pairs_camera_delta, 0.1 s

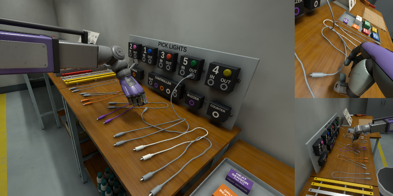R -36 29 660, 11 80 59, 59 43 -68, 6, tips 18 30 104, 18 66 105, 6 36 87, -8 31 78, -18 32 70. Base. Camera 390, 6 -89 -46

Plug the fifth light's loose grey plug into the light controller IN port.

position x=+3 y=+0 z=+4 rotation rx=+1.9 ry=-8.9 rz=-4.3 thumb thumb_x=+0 thumb_y=+0 thumb_z=+1 index index_x=+1 index_y=+0 index_z=+0 middle middle_x=+0 middle_y=+0 middle_z=+0 ring ring_x=+0 ring_y=+0 ring_z=-1 little little_x=+0 little_y=+0 little_z=+0 | base forward=+0 left=+0 turn_left=+0.0
